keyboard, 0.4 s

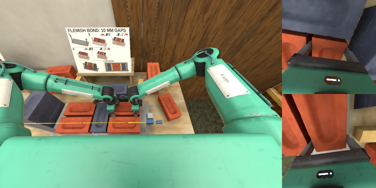R -37 655 302, 0 100 0, -1 0 100, 106. L -192 655 302, 0 100 1, -1 -1 100, 105. Base. Head -1 56. Camera 736, 0 83 56, 100 0 0

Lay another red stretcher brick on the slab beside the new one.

R> x1
